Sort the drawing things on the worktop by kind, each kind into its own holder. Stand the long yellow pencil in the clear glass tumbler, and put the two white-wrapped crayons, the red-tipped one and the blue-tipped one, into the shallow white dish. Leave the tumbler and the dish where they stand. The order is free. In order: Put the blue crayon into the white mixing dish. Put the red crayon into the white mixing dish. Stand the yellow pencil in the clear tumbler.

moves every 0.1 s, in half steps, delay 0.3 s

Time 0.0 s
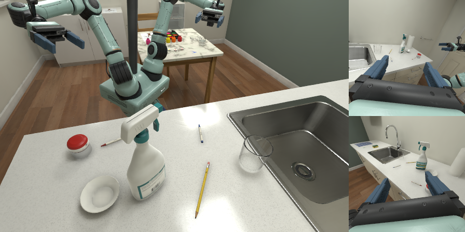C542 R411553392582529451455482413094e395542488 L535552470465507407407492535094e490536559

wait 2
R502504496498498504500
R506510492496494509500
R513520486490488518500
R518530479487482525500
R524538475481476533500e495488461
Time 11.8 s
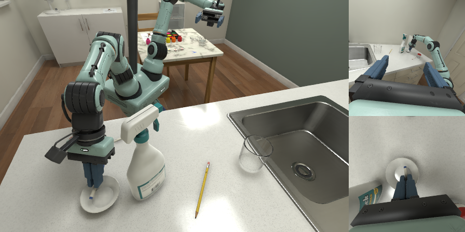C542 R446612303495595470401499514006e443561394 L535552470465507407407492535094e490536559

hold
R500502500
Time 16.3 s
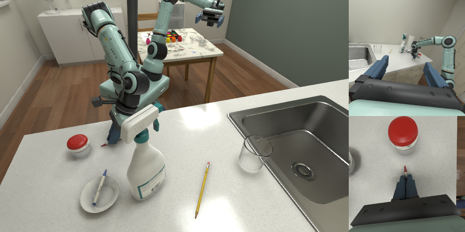C542 R442620348456586475450499586006e431538419 L535552470465507407407492535094e490536559

R499490497
R500478496500498500500
R501456487499490502500
R506438476497478501500
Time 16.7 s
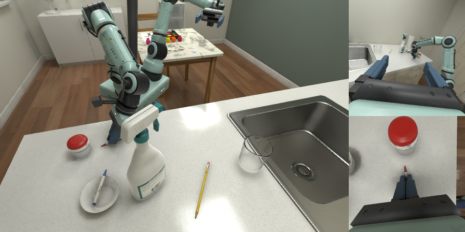C542 R442620348456586475450499586006e431538419 L535552470465507407407492535094e490536559

R509428454497466501500
R513428434497456503500
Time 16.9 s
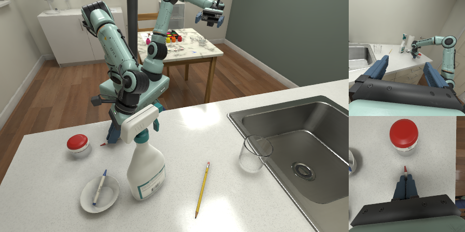C542 R442618347456586475449499586006e430538419 L535552470465507407407492535094e490536559

R516436411497452503500
R518444397496448505500
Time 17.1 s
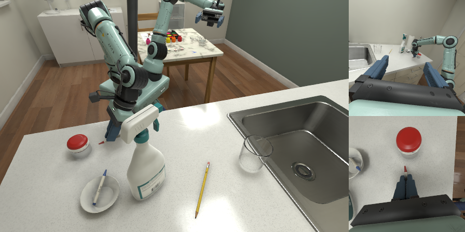C542 R443612345458586470442500581006e427537421 L535552470465507407407492535094e490536559

R522454388495448502500
R521464383495446502500
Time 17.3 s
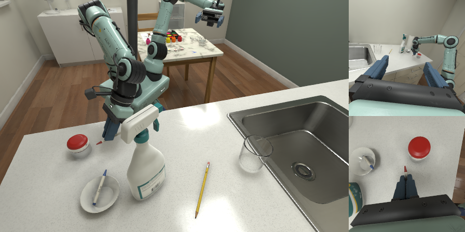C542 R443607340460585466434500575006e427537421 L535552470465507407407492535094e490536559

R521478383495446502500
R521490383493446501500
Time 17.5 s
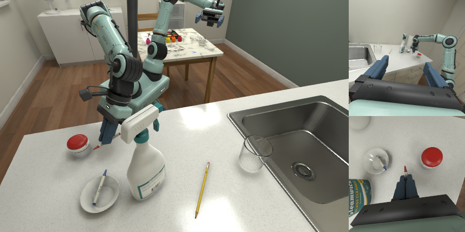C542 R445603332465585460424499565006e429537420 L535552470465507407407492535094e490536559

R524502382493446501500
R523512384493446501500
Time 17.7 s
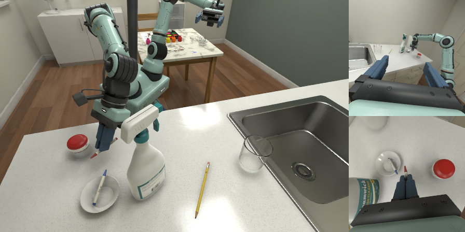C542 R447600320472584453414500551006e435540416 L535552470465507407407492535094e490536559

R522524396494448500500
R518534412494452500500
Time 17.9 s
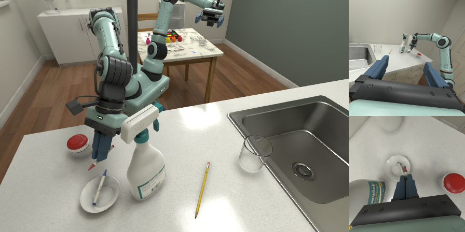C542 R448600314477583450409500541006e437541415 L535552470465507407407492535094e490536559

R512534440494464500500
R508530466496474498500
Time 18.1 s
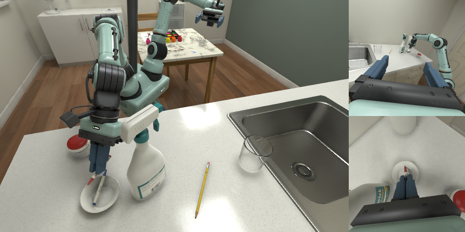C542 R449601304484583446404500527006e441545410 L535552470465507407407492535094e490536559

R504520484
hold
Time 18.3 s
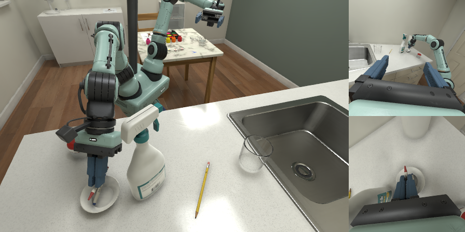C542 R451604296493582443401500512006e442550404 L535552470465507407407492535094e490536559

R501504498500498500500
hold
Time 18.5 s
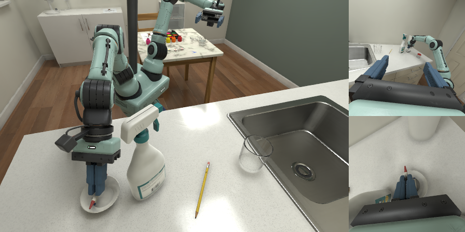C542 R451605295496581442400500508006e442551403 L535552470465507407407492535094e490536559

hold
R500506500496500500500
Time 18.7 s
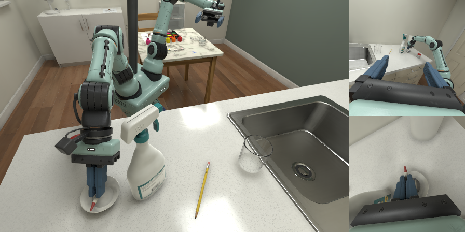C542 R451606294497581442400500506006e442551402 L535552470465507407407492535094e490536559

R499512497488500502500
R499522497478500501500e508482523
R500530496467500501500
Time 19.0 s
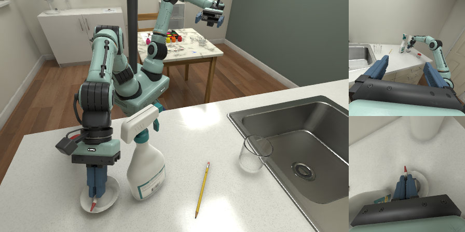C542 R451606294497581441400500506006e442551403 L535552470465507407407492535094e490536559

R501536498465498500500
R503536499470498500500
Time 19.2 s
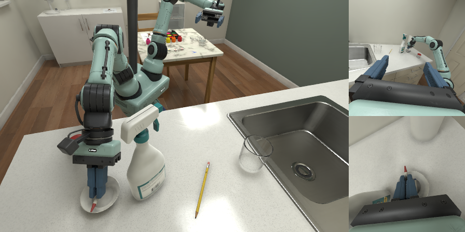C542 R451607294496579439400500506006e442551403 L535552470465507407407492535094e490536559

R503528499480498500500
R502520501489498500510
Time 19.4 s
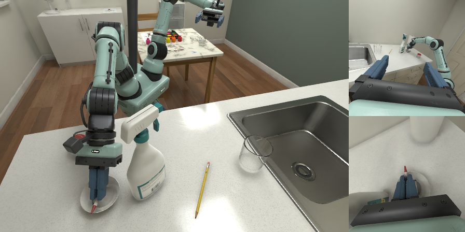C542 R451610294496573432400500506006e443549405 L535552470465507407407492535094e490536559

R500510500496500500508
hold
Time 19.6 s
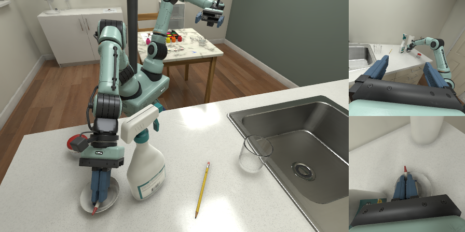C542 R451613294496566425400500505006e445548407 L535552470465507407407492535094e490536559

R500502500
hold
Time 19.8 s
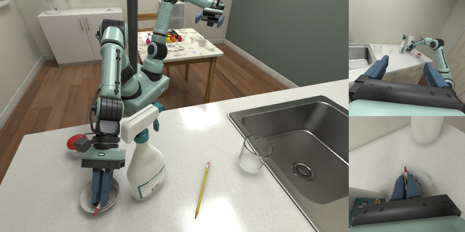C542 R452614294496565424400500505016e445548407 L535552470465507407407492535094e490536559

hold
hold
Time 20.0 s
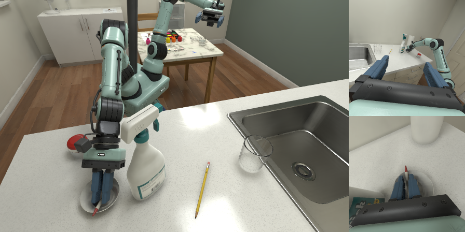C542 R451615294496565424400500505014e446548407 L535552470465507407407492535094e490536559

R501492503
R500482506
R501462518
R500444535502502501500
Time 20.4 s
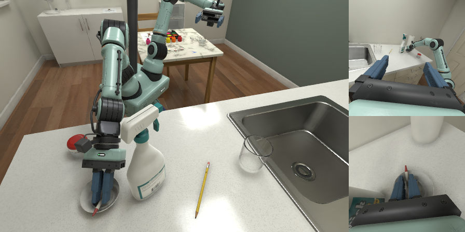C542 R451615294496565424400500505014e446548407 L535552470465507407407492535094e490536559

R503426560503504499500e453452554
R505418580504508500500e412446558
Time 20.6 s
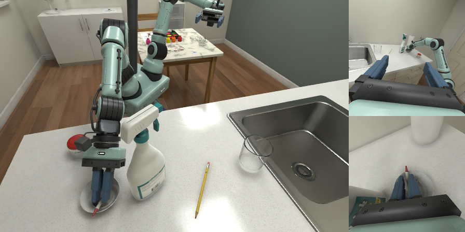C542 R452612295496565424400500505014e445547409 L535552470465507407407492535094e490536559

R514422599504510500500
R524428608504512500500
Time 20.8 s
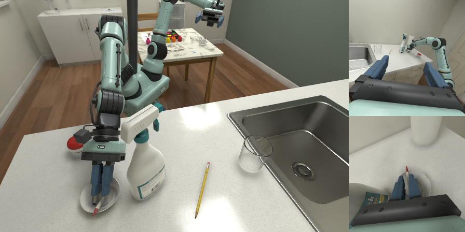C542 R452607298495565424400500506014e443543413 L535552470465507407407492535094e490536559

R546440606503512499500
R568450601503514499507
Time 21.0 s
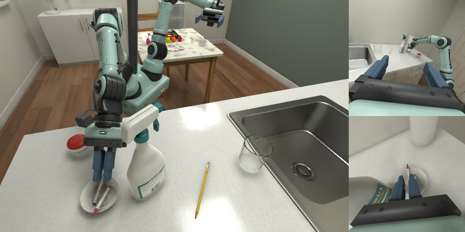C542 R453600306494567426400500508014e434539418 L535552470465507407407492535094e490535559

R595464593503512499500
R615476583504512500503
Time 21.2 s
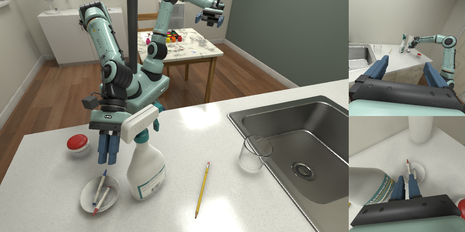C542 R456595315492568427401500511014e423537420 L535552470465507407407492535094e490535559

R628488572504510502500
R637498560504510500500
